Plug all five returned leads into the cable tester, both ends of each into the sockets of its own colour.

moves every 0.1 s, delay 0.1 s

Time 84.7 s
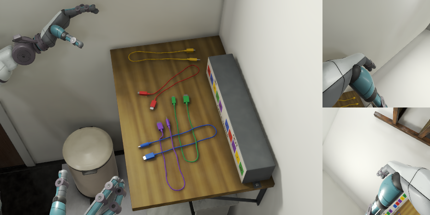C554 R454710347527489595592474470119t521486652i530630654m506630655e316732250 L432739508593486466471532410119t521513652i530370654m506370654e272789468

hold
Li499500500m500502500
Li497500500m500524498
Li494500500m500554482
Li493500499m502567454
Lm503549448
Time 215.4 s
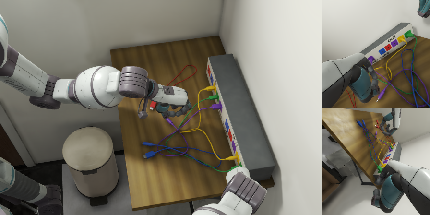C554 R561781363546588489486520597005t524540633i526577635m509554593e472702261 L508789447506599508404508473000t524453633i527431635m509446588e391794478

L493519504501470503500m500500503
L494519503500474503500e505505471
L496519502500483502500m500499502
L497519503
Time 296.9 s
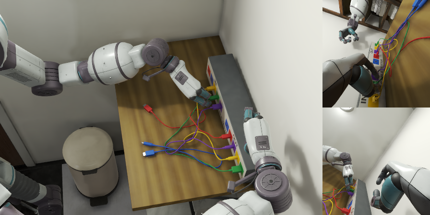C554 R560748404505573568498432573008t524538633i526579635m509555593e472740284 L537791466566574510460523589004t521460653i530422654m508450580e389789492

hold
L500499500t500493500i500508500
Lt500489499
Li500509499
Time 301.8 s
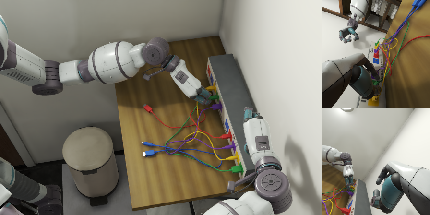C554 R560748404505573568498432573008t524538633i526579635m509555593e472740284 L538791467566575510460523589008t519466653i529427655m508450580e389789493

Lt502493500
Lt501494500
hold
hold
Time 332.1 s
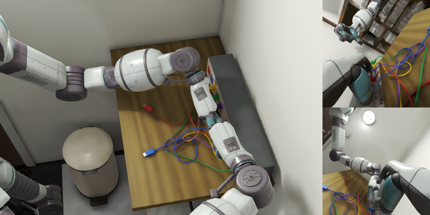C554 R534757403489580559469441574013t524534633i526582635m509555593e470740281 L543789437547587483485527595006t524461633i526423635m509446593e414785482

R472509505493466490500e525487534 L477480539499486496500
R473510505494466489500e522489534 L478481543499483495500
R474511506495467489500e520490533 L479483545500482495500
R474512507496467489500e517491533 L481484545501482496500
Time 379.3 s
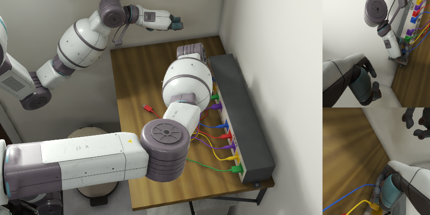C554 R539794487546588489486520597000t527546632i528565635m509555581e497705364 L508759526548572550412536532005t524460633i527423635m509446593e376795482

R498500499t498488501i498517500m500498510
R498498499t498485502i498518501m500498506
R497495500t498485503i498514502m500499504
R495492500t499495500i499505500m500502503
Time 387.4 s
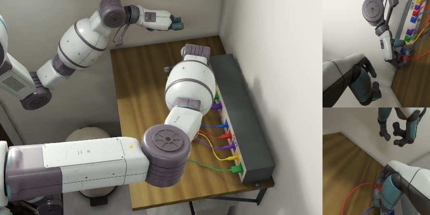C554 R531791496516599504497496600003t524541633i527575635m509556579e497709363 L508760526547572550412535532005t524460633i527423635m509446593e376795482

R514500503t501506498
Rt500503499i501495497
R502500500
hold
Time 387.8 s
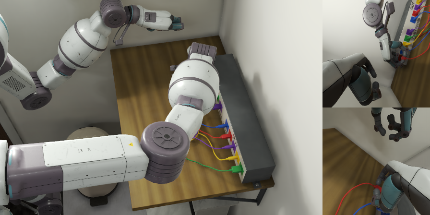C554 R534791497517599504497496600004t524541633i527574635m509556579e496710365 L509760526547572550412536532005t524460633i527423635m509446593e376795482

Ri501496498
R501501500t501505499i501495498
R504502500500499499500t501508497i501492496m500500501
R506503501500498499500t501509497i501491496
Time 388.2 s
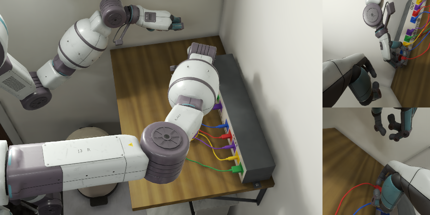C554 R535791497517598504497497600004t525541633i527574635m509556579e496710365 L508760526548572550412536532005t524460633i527423635m509446593e376795482

R507504502
R506504502m500500499
R504502501i502490495
hold
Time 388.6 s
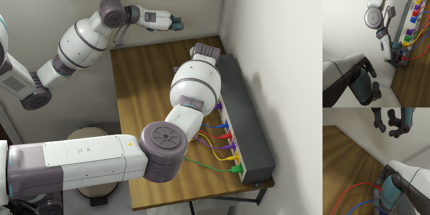C554 R537793498517598504495497600003t524541633i527574635m509556579e495712366 L508760526547572550412536532005t524460633i527423635m509446593e376795482

hold
hold
R501500500501499500500
R502500500502499500500
R503500500
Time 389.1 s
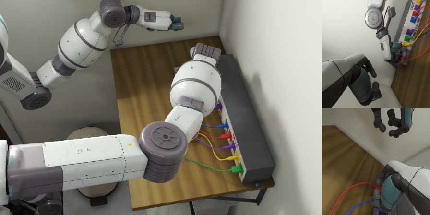C554 R538793498518598505495496600003t524541633i527574635m509556578e495712366 L508760526548572550412536532005t524460633i527423635m509446593e376795482

hold
R503500500t501511496i502489494
R503501500t501513495i502487493
R503501501t502515493i503485491
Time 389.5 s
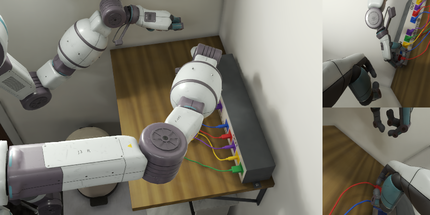C554 R538792498518598506495495600003t525541633i527574635m509556578e495713366 L508760526548572550412536532005t524460633i527423635m509446593e376795482

R503501501t502517492i504483490
R504502500t502519491i504481489
Rt501520490i502481488
R503502500499499499500
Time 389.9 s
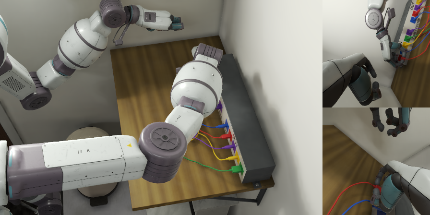C554 R539792498518598506495495600003t526541633i530574635m509556578e495713367 L508760526548572550412536532005t524460633i527423635m509446593e376795482

R504502500
R504502500
hold
hold
hold
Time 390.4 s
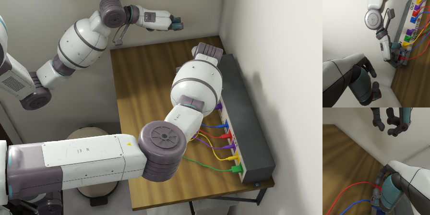C554 R539792498518598505494496600003t526541633i530574635m509556578e495713367 L508760526548572550412536532005t524460633i527423635m509446593e376795482

hold
R503502499500499499500
R503502499499499497500e501494501
R503503500498500496500e502492502
R503503501499501496500
R504502500500500498500
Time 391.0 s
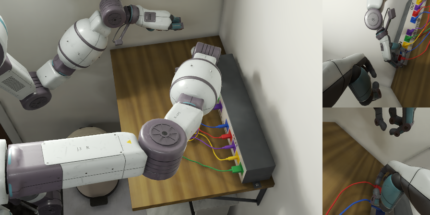C554 R539792498522597503494498600003t526541633i530574635m509556578e496710368 L508760526548572550412536532005t524460633i527423635m509446593e376795482

R504502499500499499500
R505502499
hold
hold
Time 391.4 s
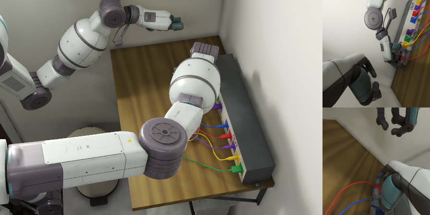C554 R539792498524597503493498600003t526541633i530574635m509556578e496710368 L508760526548572550412536532005t524460633i527423635m509446593e376795482

R505503499
hold
R506503499
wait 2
R503502499t501510496i500489495
R500501499t499500500i500499500
R500500500t500499500i500501500
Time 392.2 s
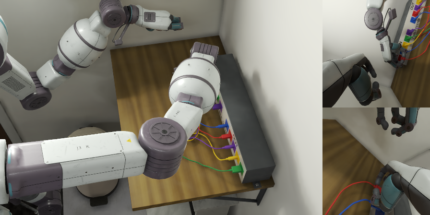C554 R539792498524597503493499600003t526541633i530574635m509556578e496710368 L508760526548572550412536532005t524460633i527423635m509446593e376795482

R500501499500499499500t500499500
R497502499497498496500t500499500i500501500
R494503499493496492500t500498500e499493507
R492503500491495488500t500496500i500502499e497499508
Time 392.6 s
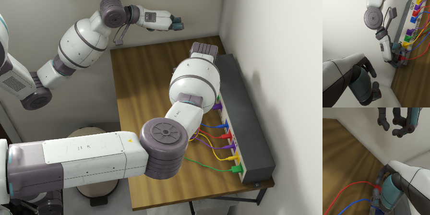C554 R539793498528596500492502600005t526540633i530576636m509556578e496708369 L509760526548572550412536532005t524460633i527423635m509446593e376795482

R491503500490495487500e496507507
R492502500491496488500t500499500m500499503e496511505
R494501500493497491500t499500500i498502500m500499507e496511504
R497500499497498495500m500500507e497507501
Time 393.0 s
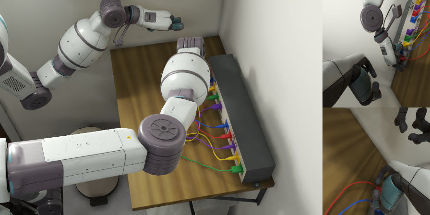C554 R536794497542590491487516598009t526537633i530578635m509555579e495711371 L508760526547572550412535532005t524460633i527423635m509446593e376795482

R499499500499499498500i497501500m500500508
Rt499500500m500500507
Rm500500506
hold
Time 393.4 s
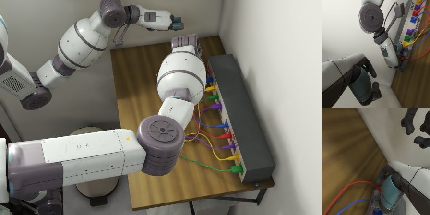C554 R536793497546588489486519597009t525537633i527579635m509554589e494712371 L508760526547572550412536532005t524460633i527423635m509446593e376795482

Ri500500501m500500502
R500501500t500503500i500498501
R500503500t499505500i500496500e499508499
R499503500i500495500e497512499
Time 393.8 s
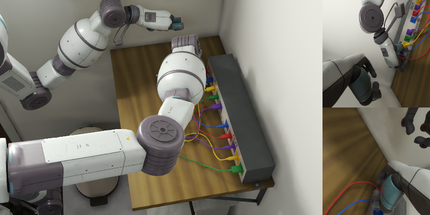C554 R536793497546588489486519597007t525539633i526578636m509554592e494712371 L508760526548572550412536532005t524460633i527423635m509446593e376795482

Rt500503500i501495500e497513498
Rt500502500i500495500
R500501500t500502500i500495500
R502500500t500503500i500495500
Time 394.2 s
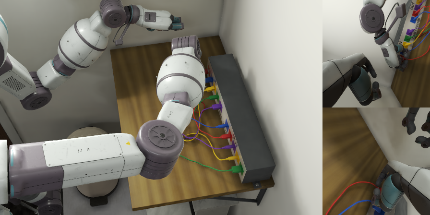C554 R535794497546588489486519597000t524543633i527572635m509554593e493717371 L508760526547572550412535532005t524460633i527423635m509446593e376795482

R504499500t500504500i500495500
R505500500t500504500i500495500
R506500501t500504500i500500499
R508500501t499505500
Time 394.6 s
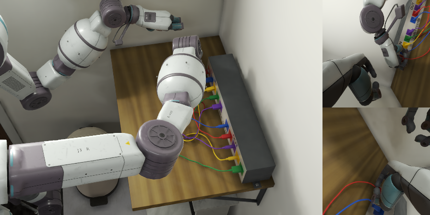C554 R537794497546588489486519597000t526545634i527567636m509554592e493717371 L508760526548572550412536532005t524460633i527423635m509446593e376795482

R509500501t499503498i501495497
R511501501t499510494i503487494m500500497
R512501501t500516490i504480489m500499496
R510503500t500520489i504480487
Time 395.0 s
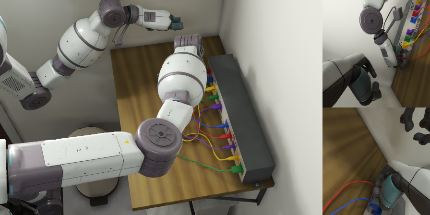C554 R538793498546588489486519597000t528545633i530567635m509554591e492716372 L508759526548572550412536532005t524460633i527423635m509446593e376795482

Ri502480487m500500496
Rm500500496
Rm500500496
Rm500500496
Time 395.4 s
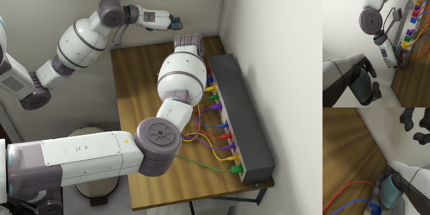C554 R538793498546588489485519597000t528545633i528567636m509554586e492716372 L508759526548572550412536532005t524460633i527423635m509446593e376795482

R507503499t500510495i502489494m500500499
R502501499t500499500i500499500m500500502
R498500499i500501500
R497500499
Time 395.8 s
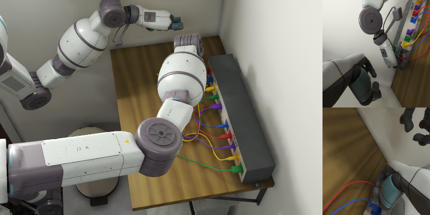C554 R538793498546588489486519597000t528545633i528567636m509554585e492716372 L508760526548572550412536532005t524460633i527423635m509446593e376795482

R497498499t500498500i500502500
R497494499t500498500i500502500
R495490496501501500500t500495500i499505500m500500501
R492489490503502499500t498492500i498510500m500500503
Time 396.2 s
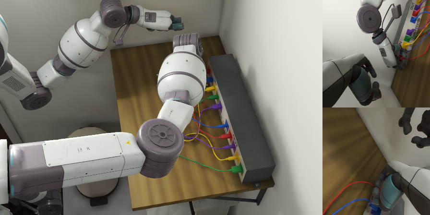C554 R537791497546588489486519597000t528543633i528569636m509554586e493716371 L509760526548572550412536532005t524460633i527423635m509446593e376795482

R492489480508505497500t497493500m500500505
R492489469515509494500t497496500i499506500m500500505
R494489460520512491500t498500500
R495490457522512489500
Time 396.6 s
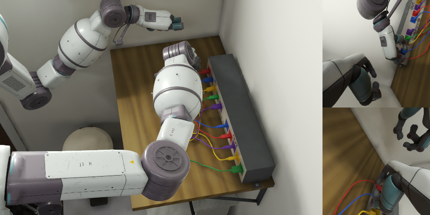C554 R533786486553585499499502600010t525536633i526579636m509554592e495722349 L509760526548572550412536532005t524460633i527423635m509446593e376795482

R497491460520512489500
R499495468516510490500
R500497480510507492500m499501501
R500500491504503495500
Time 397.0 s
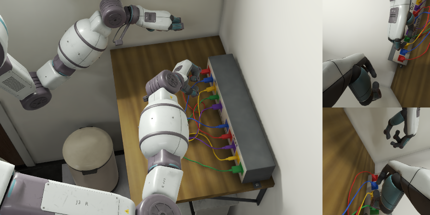C554 R532783473565576510511478597009t524537633i526579636m509554592e488739329 L508760526548572550412536532005t524460633i527423635m509446593e376795482

hold
hold
R500501500
hold
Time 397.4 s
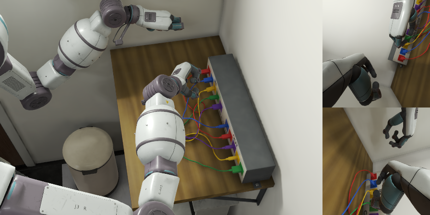C554 R532783473566574510511478597010t524537633i526579636m508555593e487740328 L509760526548572550412536532005t524460633i527423635m509446593e376795482

Rt501499506i503493502m500494496
Rt500508507i503492502m499498491
Rt500509506i503492502m499498491
Rt500513503i502492501m500499491
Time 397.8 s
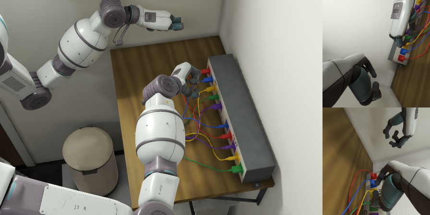C554 R532783473566574510511478597000t524542640i529572638m507552585e487740328 L508760526547572550412536532005t524460633i527423635m509446593e376795482

Rt500510503i501492501
Rt500506503i501492501
Rt500502503i500492500
Rt499500503i499493500
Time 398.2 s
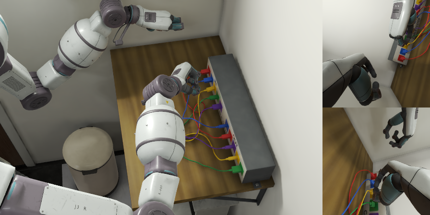C554 R532783473566574510511478597000t524549644i530565640m508550580e487740328 L508760526547572550412536532005t524460633i527423635m509446593e376795482

Rt499500503i499495501
Rt499500502i499498502
Rt500500502i500500503
Rt500500502i500501503
Rt500499502i501502503
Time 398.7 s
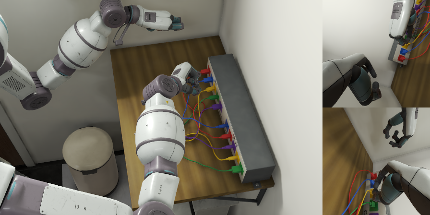C554 R532783473566574510511478597000t523547648i529564644m508550580e487740328 L508760526547572550412536532005t524460633i527423635m509446593e376795482

Rt499498502i500495501
Rt499496503i500505504
Rt499495503i500507504
Rt499496503i500510505
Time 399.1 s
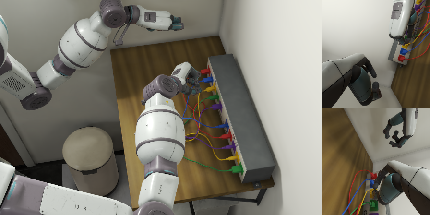C554 R532783473566574510511478597000t522544651i530563648m508550580e487740328 L508760526547572550412536532005t524460633i527423635m509446593e376795482

Ri500507503
Ri500506503
Ri500505502
hold
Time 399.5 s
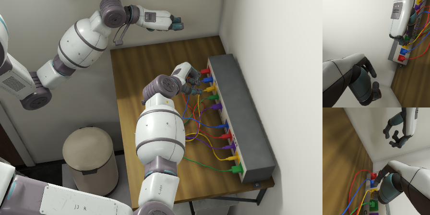C554 R532783473566574510511478597002t521540654i530575653m508550580e487740328 L508760526547572550412536532005t524460633i527423635m509446593e376795482

Ri500501501
hold
hold
R507503502e502497503
R513507505e502498506
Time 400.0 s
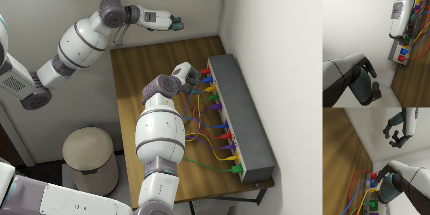C554 R532783473566574510511478597003t521540654i530577655m508550580e487740328 L508760526547572550412536532005t524460633i527423635m509446593e376795482

R513511505e500501506
R509514504e498505504
R505513502e496506503
R501512500e496506501
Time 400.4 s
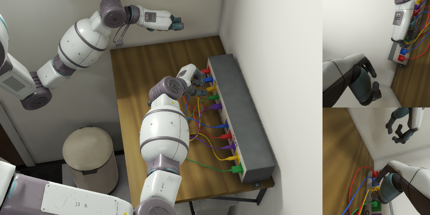C554 R537788474566574509511478597003t521540654i530577655m508550580e487741330 L509760526547572550412536532005t524460633i527423635m509446593e376795482

R500507500e497504500
R500505500e499503500
Re500501500
R500500500
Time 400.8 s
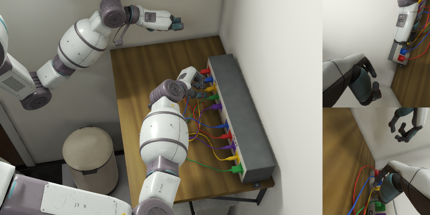C554 R537791474566574510511478597003t521540654i530577655m508550580e486742331 L508760526547572550412536532005t524460633i527423635m509446593e376795482

hold
hold
Rt500510499i500492500
Ri500490499
Rt501508499i500489498
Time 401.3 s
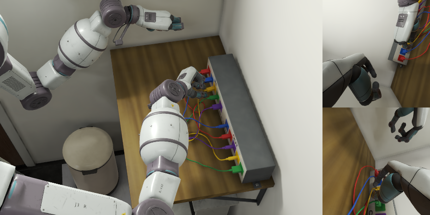C554 R537791474566574510511478597000t521545653i530574655m508550580e486742331 L508760526548572550412536532005t524460633i527423635m509446593e376795482

hold
Rt501504499i500492497
Rt501506498i500489496
Rt502508497i500486494
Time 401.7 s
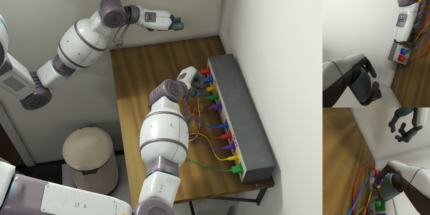C554 R537791474566574510511478597000t521548653i530567654m508550580e486742331 L508760526547572550412536532005t524460633i527423635m509446593e376795482

Rt502510497i499485494
Rt503512496i499485494
Rt504514495i498486494
hold
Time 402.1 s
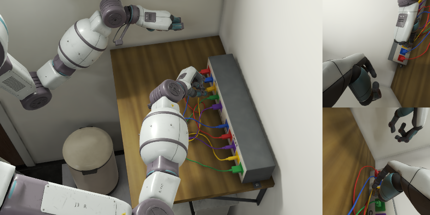C554 R537791474566574510511478597000t521547653i531565653m508550580e486742331 L508760526548572550412536532005t524460633i527423635m509446593e376795482

hold
R502500500
R504500501t503505499i501501500
R505499501t504507499
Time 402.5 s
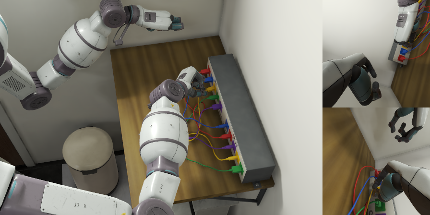C554 R537791475566574510511478597000t520547653i529565653m508550580e486742331 L508760526548572550412536532005t524460633i527423635m509446593e376795482

R506499502t506510498i502502500
R506499502t506513497
R505500503t504513497i500495498
R504500502t501512496i498489496
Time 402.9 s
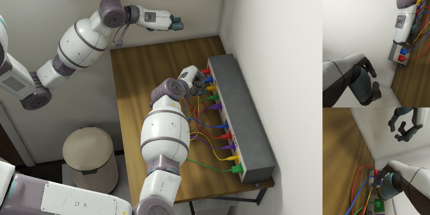C554 R539790475566574510511478597000t525551653i532571654m508550580e486742332 L508760526548572550412536532005t524460633i527423635m509446593e376795482

hold
hold
Rt495499499i498491498
R504500500t493499498i498489497
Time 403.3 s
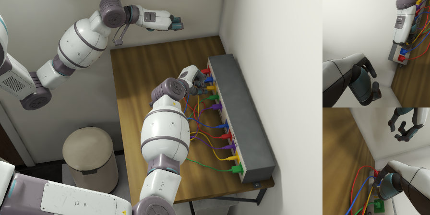C554 R538790476566574510511478597000t524550653i531570654m508550580e486742332 L508760526548572550412536532005t524460633i527423635m509446593e376795482

R505500499t492500497i498489497
R505499498t494506496i499487495
R506498497t496512496
R507498498t500517496i500492496
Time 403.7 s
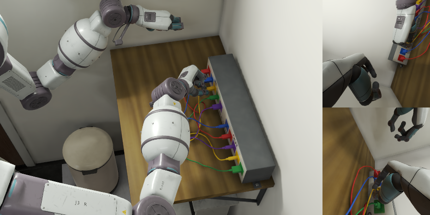C554 R539790476566575510511478597000t518544652i529563653m508550580e487742332 L508760526548572550412536532005t524460633i527423635m509446593e376795482

R508499498
Rt505515496i501503500
Rt507513497i502503500
Rt508512497
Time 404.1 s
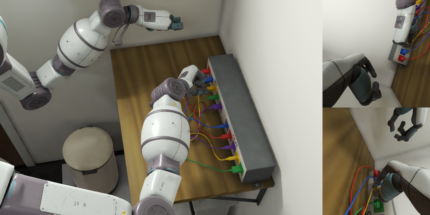C554 R539790475566575510511478597000t520548652i530567653m508550580e487741332 L508759526548572550412536532005t524460633i527423635m509446593e376795482

Ri501497499
Ri498492498
Rt502510497i497489497
hold
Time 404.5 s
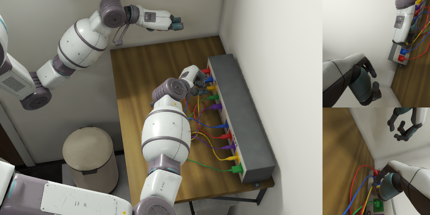C554 R539790475566575510511478597000t524549653i532570654m508550580e487741332 L508760526548572550412536532005t524460633i527423635m509446593e376795482

hold
R508500499
R508501500
R509501500
Rt501512496i500494497
Rt500512496i499491496
